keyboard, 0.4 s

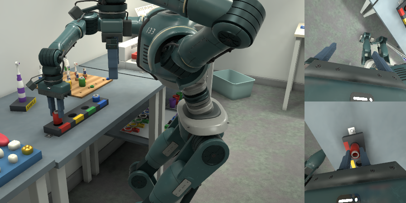R -338 512 1047, 0 100 0, -90 0 44, 27. L -92 243 767, 0 100 0, -8 0 100, 110. Base. Camera 1381, 1 40 92, 100 -1 0

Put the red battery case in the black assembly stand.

R> f18 x5
